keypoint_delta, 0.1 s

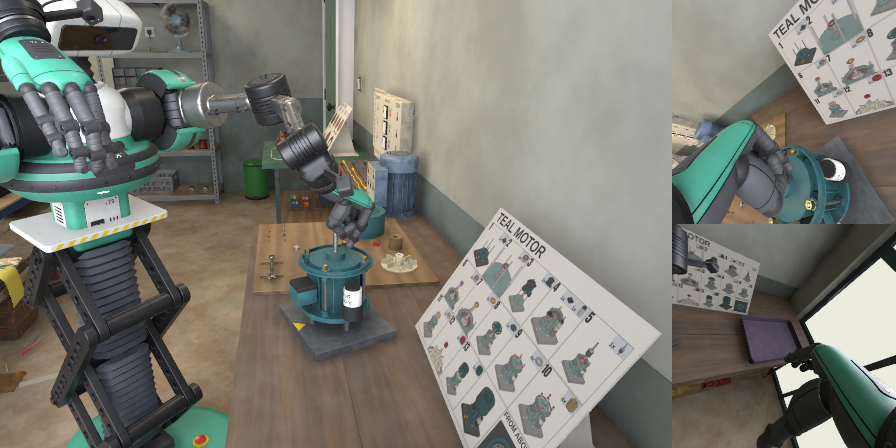R -313 115 550, 0 100 0, 80 0 -60, 96, tips 15 -12 123, 21 106 124, 4 106 125, -13 107 122, -28 104 102. L 26 328 782, -10 98 17, -85 1 -53, 0, tips 21 -44 80, 17 -48 124, 6 -44 74, -10 -40 67, -22 -39 60. Base. Camera 539, 0 35 94, 100 0 0

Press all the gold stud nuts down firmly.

R500500500500500499500500499r500500500 L522519504498501498497501499t500499500i500501500r500500500l500500500 B500500500
